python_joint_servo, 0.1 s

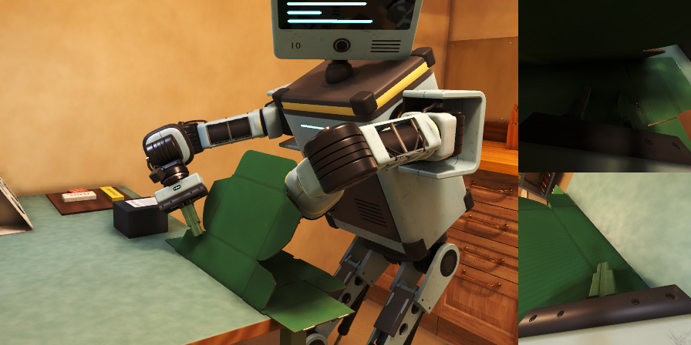R joints 102 37 -79 101 102 -65 2, 484 -48 867, -12 59 -80, 80 -42 -44, 0. L joints 119 16 -123 135 17 -85 116, 408 14 818, 71 -27 -65, -35 -94 0, 50. Torso joints 371. Base. Camera 923 895 1205, -53 -83 -19, -84 54 2
right.servo_j([1.785, 0.650, -1.379, 1.769, 1.776, -1.129, 0.029])
right.gripper.move(0.000)
left.servo_j([2.072, 0.271, -2.144, 2.352, 0.298, -1.491, 2.020])
left.gripper.move(0.050)
torso.move(0.371)
base.move(0.000, 0.000, 0.000)

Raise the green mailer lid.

right.servo_j([1.763, 0.671, -1.396, 1.826, 1.718, -1.089, 0.064])
left.servo_j([2.062, 0.276, -2.151, 2.334, 0.313, -1.459, 2.017])
